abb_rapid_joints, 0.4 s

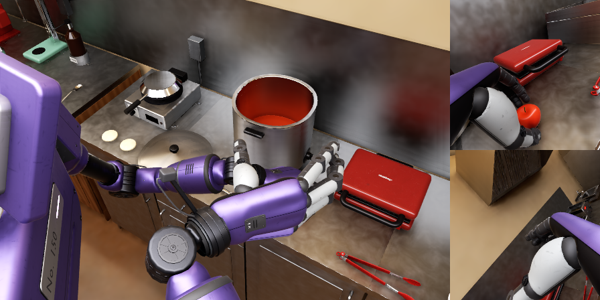R joints 85 30 -64 138 -159 85 -31, 653 44 691, 45 88 -18, 90 -43 10, 168, tips 26 -19 216, 37 182 218, 7 183 219, -22 184 213, -49 181 180. L joints 16 22 -18 105 7 -62 52, 841 309 40, 30 -29 -91, -92 -35 -19, 74, tips 26 -32 218, 36 -132 219, 7 -132 219, -22 -132 213, -48 -135 191. Torso joints 643. Camera 440 -517 1317, 10 68 -72, 98 -20 -5
T_ROB_R: MoveAbsJ [84.5,30.4,-64.0,138.0,-159.5,84.6,-31.1], vmax, fine, tool0;
T_ROB_R: g_MoveTo 168.0;
T_ROB_R: Set_thumb [26.3,-18.5,216.2];
T_ROB_R: Set_index [36.8,182.3,218.3];
T_ROB_R: Set_middle [7.0,183.1,219.3];
T_ROB_R: Set_ring [-21.9,183.8,212.8];
T_ROB_R: Set_little [-49.1,180.7,180.0];
T_ROB_L: MoveAbsJ [15.9,22.2,-18.4,105.2,7.1,-62.2,51.8], vmax, fine, tool0;
T_ROB_L: g_MoveTo 74.1;
T_ROB_L: Set_thumb [26.5,-31.9,218.0];
T_ROB_L: Set_index [36.4,-132.5,219.4];
T_ROB_L: Set_middle [7.3,-132.0,219.3];
T_ROB_L: Set_ring [-21.6,-132.1,212.8];
T_ROB_L: Set_little [-48.2,-135.4,191.1];
Set_torso [643.4];

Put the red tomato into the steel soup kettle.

T_ROB_R: MoveAbsJ [84.5,30.4,-64.0,138.0,-159.5,84.5,-31.1], vmax, fine, tool0;
T_ROB_R: Set_thumb [26.1,-18.5,216.2];
T_ROB_R: Set_index [36.9,182.3,218.3];
T_ROB_R: Set_middle [6.9,183.1,219.3];
T_ROB_R: Set_ring [-22.0,183.8,212.8];
T_ROB_L: MoveAbsJ [15.7,22.0,-18.4,105.5,6.6,-62.0,52.1], vmax, fine, tool0;
T_ROB_L: g_MoveTo 61.2;
T_ROB_L: Set_thumb [26.6,-40.0,216.7];
T_ROB_L: Set_index [36.4,-125.5,219.4];
T_ROB_L: Set_middle [7.3,-126.5,219.2];
T_ROB_L: Set_ring [-21.6,-127.0,212.8];
T_ROB_L: Set_little [-48.2,-130.2,191.1];
